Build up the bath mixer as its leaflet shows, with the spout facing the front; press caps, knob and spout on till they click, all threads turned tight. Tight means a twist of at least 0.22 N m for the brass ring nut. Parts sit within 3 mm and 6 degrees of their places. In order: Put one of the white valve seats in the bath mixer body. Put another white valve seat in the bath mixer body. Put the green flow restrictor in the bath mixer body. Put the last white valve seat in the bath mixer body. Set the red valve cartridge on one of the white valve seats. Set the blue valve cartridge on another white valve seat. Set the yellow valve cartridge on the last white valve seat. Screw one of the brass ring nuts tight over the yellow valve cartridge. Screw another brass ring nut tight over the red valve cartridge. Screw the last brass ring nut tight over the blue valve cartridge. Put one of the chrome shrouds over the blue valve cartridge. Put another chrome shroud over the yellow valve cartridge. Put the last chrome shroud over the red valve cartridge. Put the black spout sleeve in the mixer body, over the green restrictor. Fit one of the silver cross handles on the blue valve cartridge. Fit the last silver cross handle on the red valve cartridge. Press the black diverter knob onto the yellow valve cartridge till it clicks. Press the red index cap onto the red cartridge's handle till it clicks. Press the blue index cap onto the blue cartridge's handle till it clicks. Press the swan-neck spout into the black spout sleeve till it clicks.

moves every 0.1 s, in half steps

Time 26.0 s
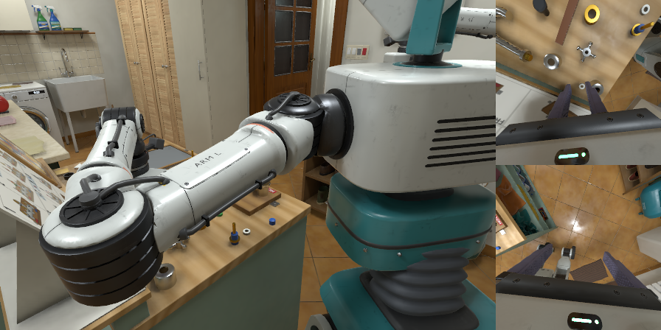C525 R616561458500600500598500519128e684505430 L444606366499600498597501477036e469545296

L500500497499538501500
L501500496499538501500
L503500497497538503500e503502497
L503500497497536503500
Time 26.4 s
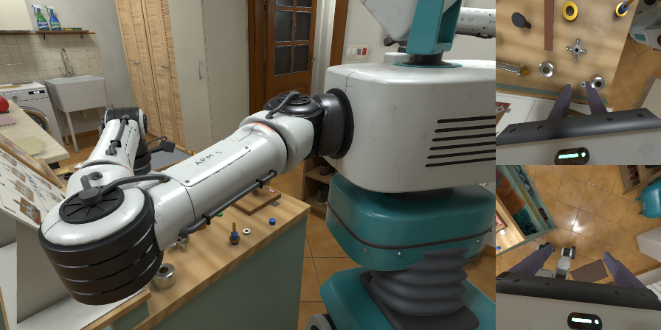C525 R616561458500600500598500519128e684505430 L445606365497600498587502450036e469544295

L501500496499536501500
L501500496499538501500
L501500499499538501500
L501500499499536501500e503502500
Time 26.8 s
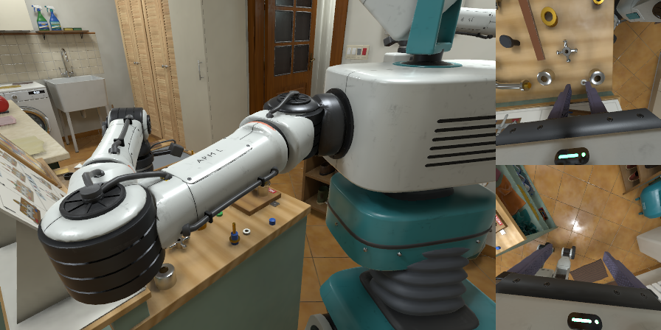C525 R616561458500600500598500519128e684505430 L445606364495600497572502430036e470543295

L501500496499536501500
L501500496497538503500
L501498496496538502500
L501498499497538500500e503502497
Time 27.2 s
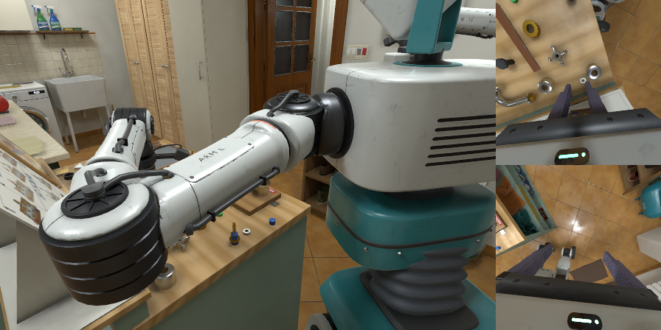C525 R616561458500600500598500519128e684505430 L445606363493600497546500411036e471542294

L501504499499536501500
L500524497499530501500
L498546496499524501500
L494556497e504504496
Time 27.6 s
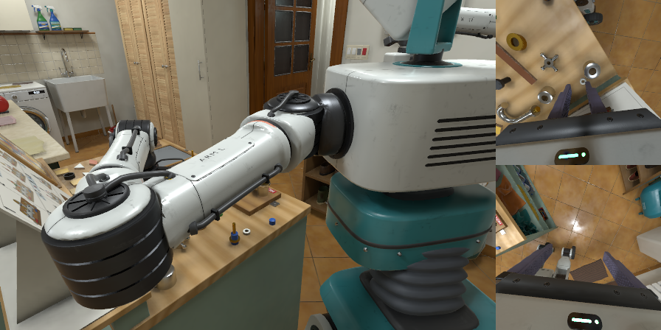C525 R616561458500600500598500519128e684505430 L445613363492600497526500403036e472542293

L496552499500504500500e500510500
L497532500
hold
hold
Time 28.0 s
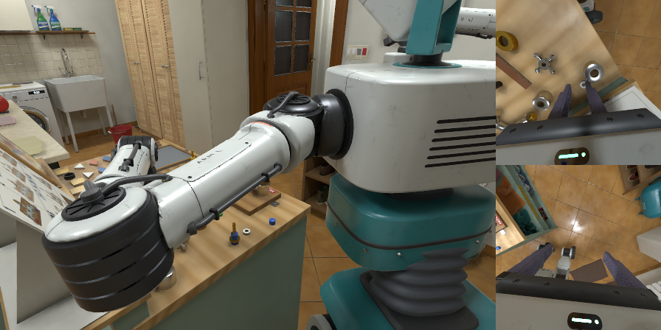C525 R616561458500600500598500519128e684506430 L444618363492600497525500403036e472544293

hold
hold
L500500492500506506500
L501498484499512510500
